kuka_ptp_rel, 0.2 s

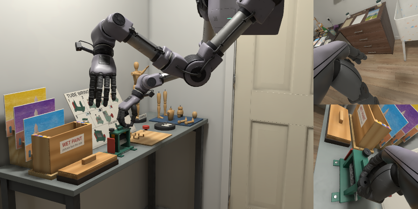R joints -21 33 98 40 -40 -12, 358 -426 125, -1 1 -100, 98 22 -1, 18, tips 15 31 124, 22 63 125, 5 64 125, -12 43 55, -28 40 51. L joints 34 -12 91 131 108 -113, 597 198 373, 12 -2 -99, -13 -99 0, 96, tips 15 12 123, 26 -105 124, 5 -106 125, -16 -106 122, -40 -102 103. Torso joints 686. Base. Camera 760 1426 601, -28 -94 -20, -96 28 0

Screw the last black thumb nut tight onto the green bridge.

R: PTP_REL {A1 0.17, A2 -7.37, A3 -0.20, A4 -25.23, A5 -2.53, A6 29.84}
R: GRIP(3.1)
